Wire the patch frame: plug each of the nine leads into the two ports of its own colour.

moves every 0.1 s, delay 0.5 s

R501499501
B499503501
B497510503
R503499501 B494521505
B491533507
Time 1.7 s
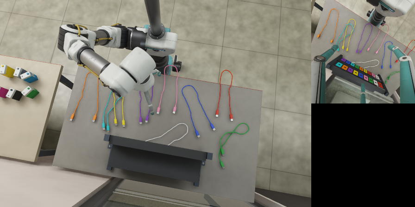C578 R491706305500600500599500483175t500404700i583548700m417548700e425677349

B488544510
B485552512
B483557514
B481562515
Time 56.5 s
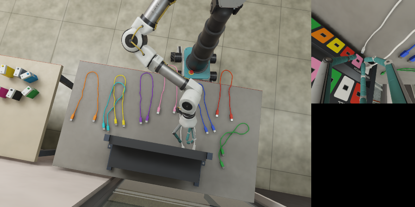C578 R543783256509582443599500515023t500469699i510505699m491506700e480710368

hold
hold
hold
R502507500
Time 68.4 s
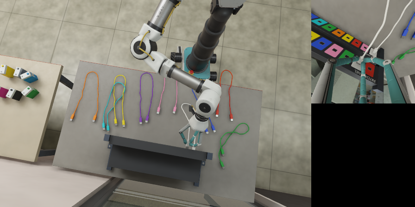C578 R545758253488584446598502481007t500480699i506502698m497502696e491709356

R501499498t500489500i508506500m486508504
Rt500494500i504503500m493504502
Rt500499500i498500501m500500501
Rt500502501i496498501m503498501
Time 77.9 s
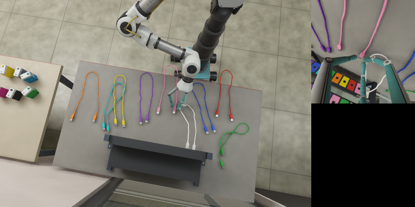C578 R534793305483581444597503474018t500471699i507504699m493504699e471720393

hold
hold
Ri502500501
Ri503501501
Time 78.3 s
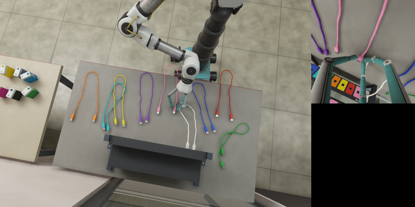C578 R533799304483581444597503474018t500471699i507504699m493504699e473722394

Rt500509501i502501501m507496497
Rt500517496i493496497
Rt500518496i488492494
Rt500519494m505496498
Rt500519494m509492495
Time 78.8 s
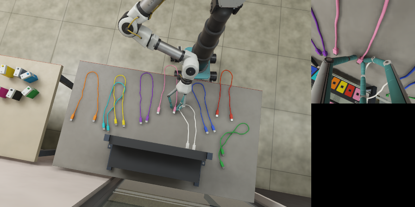C578 R533800305483581444597503474017t500471699i506504699m493504699e473722394

Ri487488493m514488493
Ri488484493m513486493
Ri489482492m512485492
Ri490481492m511483492
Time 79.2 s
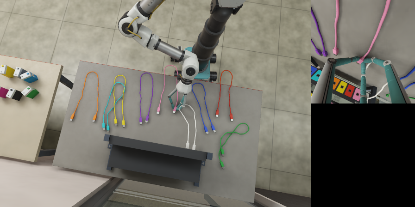C578 R533800305483581444597503474008t500482698i504505698m495505698e473722394

hold
hold
hold
R501488500e495493498
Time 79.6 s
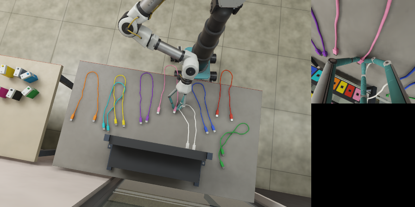C578 R533800305483581444597503474008t500482698i505504698m496504698e473722394

R502476499e493489496
R505460493e493486490
R509449487500499500500
R514442479500498500500
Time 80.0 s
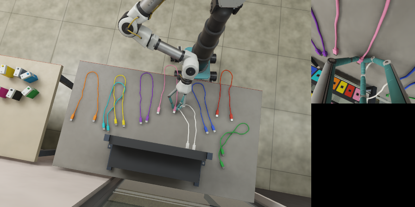C578 R533800305483581444597503474007t500480698i505502698m496502697e473722394

R517438475
R518437473500498500500
R519437472500498500500
R520438470500497500500
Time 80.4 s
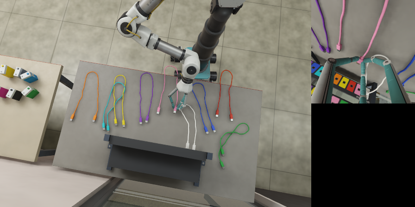C578 R534790303483581444597503475007t500480698i505502698m496502697e471719391

R522441467500497499500e513484462
R526453460500497499500
R530465452
R534479446500497500500
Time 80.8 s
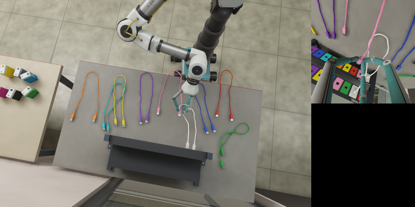C578 R539771294484581443597503477007t500480698i505502698m496502697e474716382

R535488446
R528507458
R519525473
R509541488499499500500
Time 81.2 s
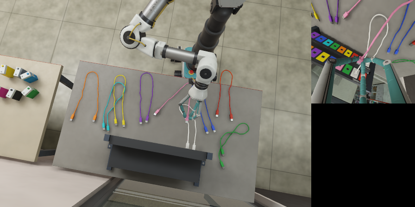C578 R547755282487581443598502480007t500480698i505502698m496502697e481712368

R502547497
R493547500
R485544501
R475539499
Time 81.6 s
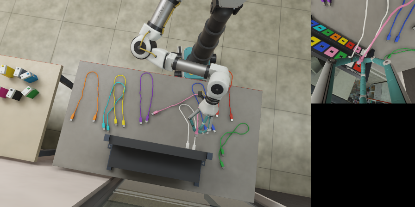C578 R557755266488581443598502482007t500480698i505502698m496502697e492713358

R470533495
R473525488
R481516482e495496500
R491509485
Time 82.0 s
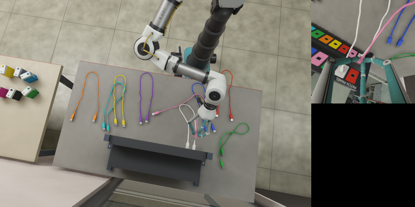C578 R556771265488581443598502483007t500480698i505502698m496502697e493718362

R497503491
hold
hold
hold
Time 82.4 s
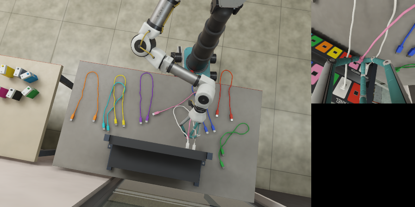C578 R547780262488581443598502483007t500480698i505502698m496502697e489718366

R500499495501500499500
R500499490502501498500
R499499488503501498500
R499499489
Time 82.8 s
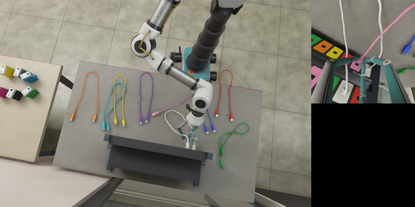C578 R546781259488581442598502483007t500480698i505502698m496502697e490718365

R499499491
R499498492
R500498492
R500498491
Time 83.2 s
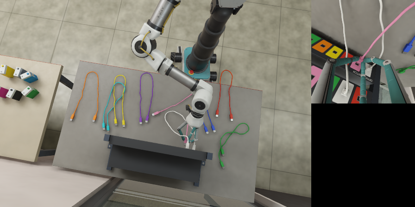C578 R545781257489582444598500482007t500480698i505502698m496502697e491717363

hold
hold
hold
hold
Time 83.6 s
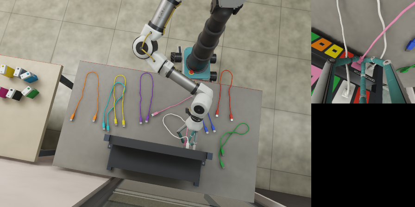C578 R545781254489583445598500482007t500480698i505502698m496502697e492716361

R500500496500499503500
R500500496500499505500
R499500496500499501500
R497498497499500496500
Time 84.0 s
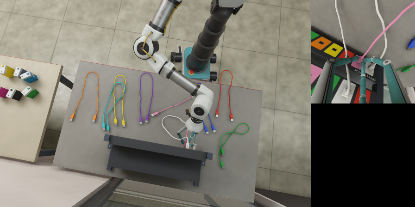C578 R545781253489583445598500481007t500480698i506502698m497502697e493716361

R498498498
R499498499499500498500
hold
R500499498
hold
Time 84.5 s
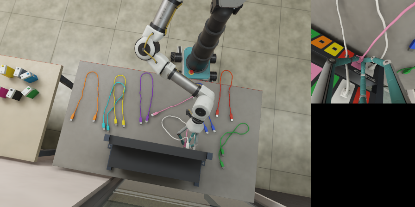C578 R545782252489583446598502482007t500480698i506502698m497502697e493716360

hold
Rt500490500i505503500m492505502
Rt500489500i509505500m487507503
Rt500489500i508506500m486508504
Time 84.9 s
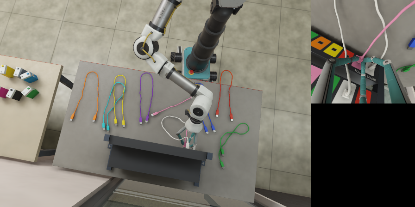C578 R545782252490583445598500482007t500480698i506501698m497502697e493716361

R500499501500500501500t500493500i504503500m493504502
Rt500499500i498499500m501500500
Rt500503500i496497500m505497499
Rm507496498
R501499501m503498499
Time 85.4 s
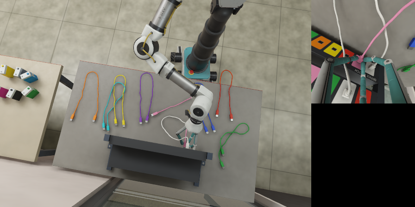C578 R544782251490583445598500482025t500471698i512505698m488507699e493716361

hold
hold
R501501506499499500500
R501502511498499500500m499500500
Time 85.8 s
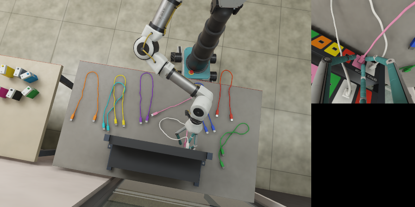C578 R544782252489583445598501482024t500470698i512505698m490506699e493716360

R501504516497499500500
R501504516497499500500
R502502512
R501501507
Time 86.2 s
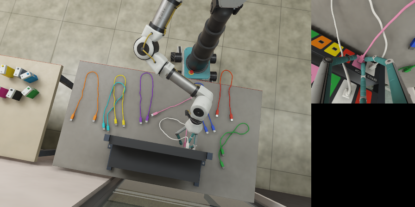C578 R544782252489583445598500482021t500471698i511504698m492505698e493716361

Rm502500500
Rm501500500
Rm502499500
Rm501499500
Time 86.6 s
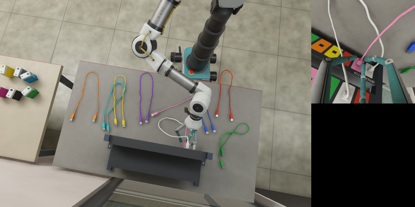C578 R544783256490581442599500483022t500471698i510504698m490506698e490718364

Rt500505503i490496498m513492496
Rt500507502m514491494
Rt500509501m514490493
Rt500512499m510494496
Rt500512499i495500499m506497498
Rt500513498m503498499
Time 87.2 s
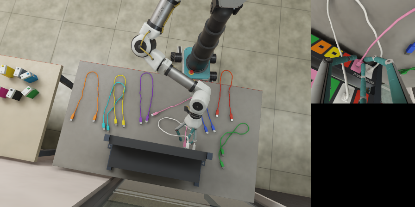C578 R544783257490581442599500483021t500471698i510504698m491506699e490718365

Rt500513498m503497499
Rm502496499
hold
hold
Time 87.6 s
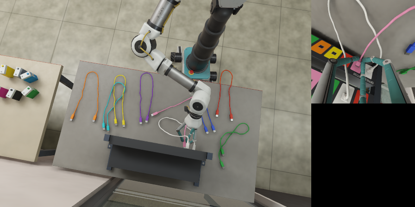C578 R544783257490581442599500483006t500482700i506500697m497502697e490718365

hold
R501498497
R501497495
R501496491
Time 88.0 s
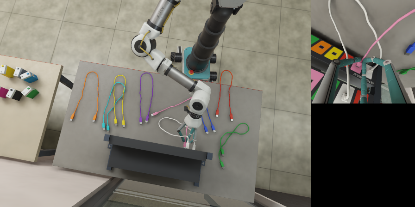C578 R544783257490581442599500483004t500487701i506503698m497505698e490718365

R500496488
R499496484
R498496481m501493499
Rm501488498
R498497484498499501500m501484497
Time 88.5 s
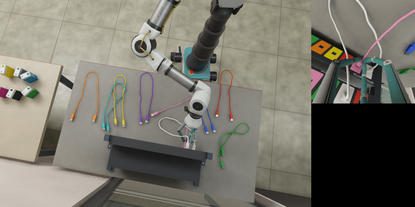C578 R545783257490581443599500483005t500488701i507503698m498505697e490718364

R498497488m503483497
R500499496m501484497
R500499499m502484497
R501500501m503483495
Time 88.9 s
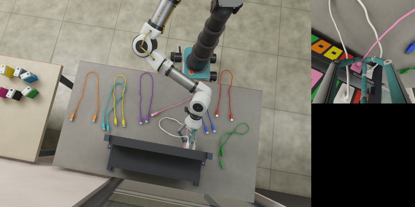C578 R544783255490582443598500483005t500487701i508503698m500505697e492718363

hold
Rt500510497m505483494
Rm505483493
hold
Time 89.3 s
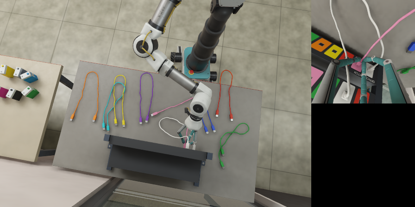C578 R544783255490581443599501483004t500486701i508502698m500503697e491718363

hold
Rt500492499i500503502m492505504
Rt500494497i500503501m488507505
Rt500494497m485509505
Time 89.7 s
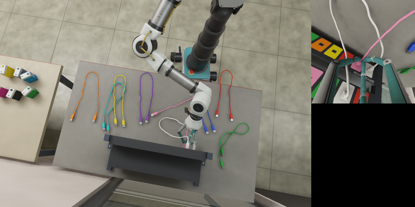C578 R545783255490581442599501483003t500485701i508501698m499501696e491718364

Rt500489500m484506505
Rt500488502m497500501
R501499502t500493501m506496498
Rt500499500m509495497
Rt500502500
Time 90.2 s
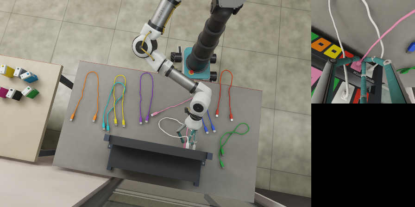C578 R544783254490581442599501483016t500479698i508504699m490507700e491718364

Rm507496498
Rm510495497
Rm512493497
Rm513492496
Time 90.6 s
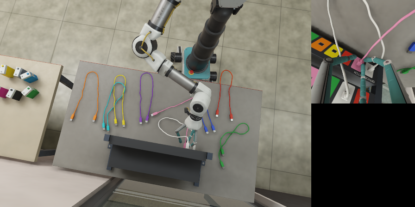C578 R544783254490581442599501483022t500470699i508504699m489506700e491718364

Rm512492496
Rm511493495
Rm508494495
R501496506m505496496
R503489513m502497496
R505479521m501498497
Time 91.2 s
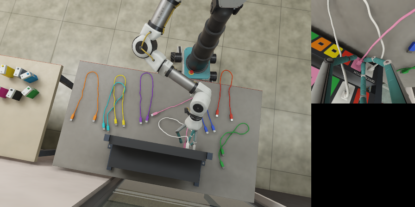C578 R545783254490581442599501484017t500471700i508504699m494504700e491718364

R506469528m497500500e484491506
R507459527m496503503
R506449521m497503503
R504441513
R502436508500501500500
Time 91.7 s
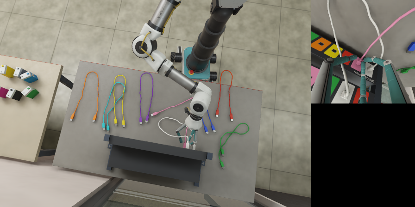C578 R545781256490581442599501483015t500471700i508504699m497501696e489718365

R494447509500505500500
R483468517501512500500
R473493523501518501500
R468514526501522501500
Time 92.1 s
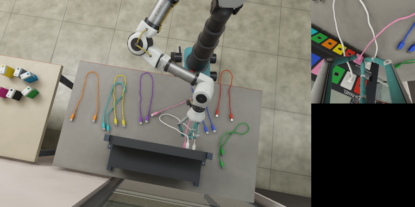C578 R546768264490581442599500484018t500471700i508504699m493504699e485713365

R468526525500524501500
R469532524500524501500e498514515
R470534524500524501500e500514514
R470535524501524501500e500514514
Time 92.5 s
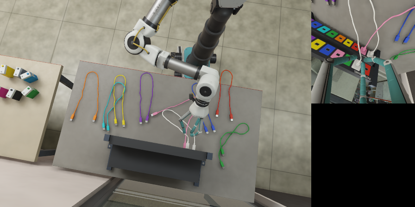C578 R543753267486581443597500477018t500471700i508504699m493504699e482710364

R469535523501525501500e502515514
R470536523501524501500
R469536523500524501500
R469536523500524501500
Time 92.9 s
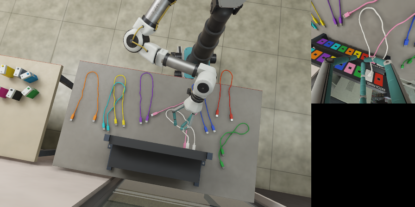C578 R532761276472581449588501452018t500471700i508504699m493504699e482715369

R468536523500524500500
R468536522501524500500
R472534520501521500500
R479531515500516501500
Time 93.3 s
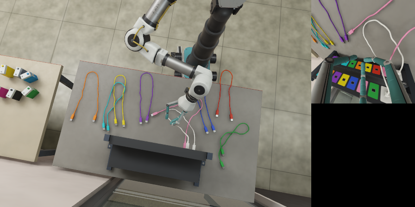C578 R520773283458581459572502430018t500471700i508504699m493504699e483720374

R488524511500510501500
R494514506
hold
hold
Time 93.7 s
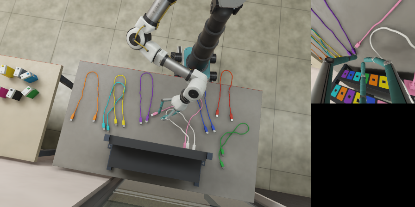C578 R509785291449581472551502414018t500471700i508504699m493504699e484724378

hold
hold
R501506500
R501514499
